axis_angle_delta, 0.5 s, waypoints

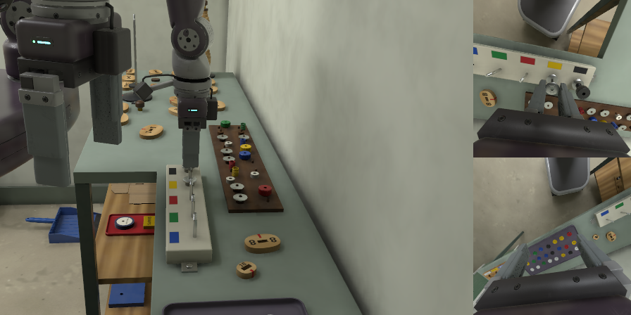R 353 -216 264, 0 0 -100, 0 100 0, 94. L 335 204 84, -1 0 -100, -33 94 0, 27. Base. Camera 572 -602 442, -17 91 -39, 98 20 5

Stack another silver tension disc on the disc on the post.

right position: 0.0 0.0 0.0
left position: 0.0 0.0 -1.8; gripper: 2.3
base: 0.0 0.0 0.0
